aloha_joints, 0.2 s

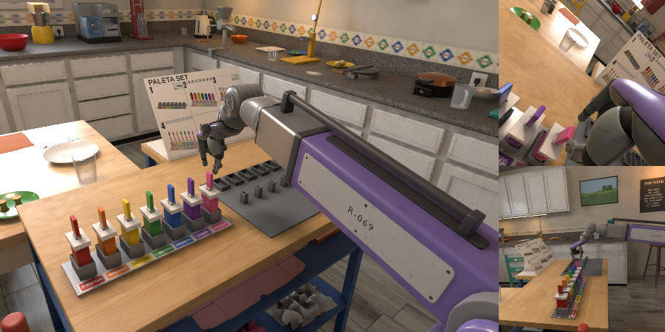R joints 5 99 88 2 -61 -5, 727 -31 169, 3 -1 -100, 100 -1 3, 13, tips 15 25 122, 15 70 122, 7 35 85, -9 31 78, -18 32 70. Torso joints 636. Base. Camera 39 409 589, 68 -57 -46, -62 -78 4
[0.079, 1.730, 0.088, 0.042, -1.059, -0.084, 0.14, 0.015, 0.025, 0.122, 0.015, 0.070, 0.122, 0.007, 0.035, 0.085, -0.009, 0.031, 0.078, -0.018, 0.032, 0.070, 0.636, 0.000, 0.000, 0.000]

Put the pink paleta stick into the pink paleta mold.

[0.081, 1.812, 0.092, 0.042, -1.142, -0.083, 0.14, 0.015, 0.025, 0.122, 0.015, 0.069, 0.122, 0.006, 0.036, 0.086, -0.009, 0.031, 0.078, -0.018, 0.032, 0.071, 0.636, 0.000, 0.000, 0.000]
